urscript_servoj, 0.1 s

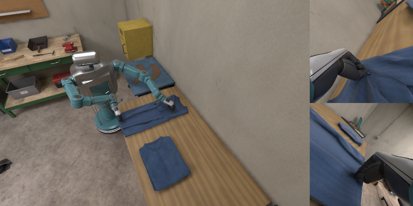R joints 110 3 -114 100 39 -87 118, 578 12 825, 30 -5 -95, 94 -17 31, 0, tips 14 41 124, 21 45 124, 4 50 125. L joints 83 41 -67 55 25 -50 61, 767 470 834, 29 18 -94, -80 -49 -34, 0, tips 12 -42 123, 21 -45 124, 4 -49 127. Torso joints 180. Base. Camera 1407 -153 1924, -56 37 -75, 57 82 -2
servoj([1.9141, 0.0573, -1.9918, 1.7408, 0.6802, -1.5264, 2.0671]) # right
rq_move(255) # right
set_thumb([0.014, 0.041, 0.124]) # right
set_index([0.021, 0.045, 0.124]) # right
set_middle([0.004, 0.050, 0.125]) # right
servoj([1.4570, 0.7240, -1.1747, 0.9606, 0.4349, -0.8786, 1.0689]) # left
rq_move(255) # left
set_thumb([0.012, -0.042, 0.123]) # left
set_index([0.021, -0.045, 0.124]) # left
set_middle([0.004, -0.049, 0.127]) # left
set_torso([0.180])
set_base([0.000, 0.000, 0.0000])

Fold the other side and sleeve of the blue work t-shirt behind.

set_thumb([0.018, 0.067, 0.111]) # right
set_index([0.019, 0.032, 0.117]) # right
set_middle([0.004, 0.043, 0.120]) # right
servoj([1.4568, 0.7238, -1.1749, 0.9605, 0.4335, -0.8787, 1.0704]) # left
set_thumb([0.018, -0.067, 0.111]) # left
set_index([0.019, -0.033, 0.117]) # left
set_middle([0.004, -0.041, 0.121]) # left
set_base([0.000, 0.000, 0.0001])
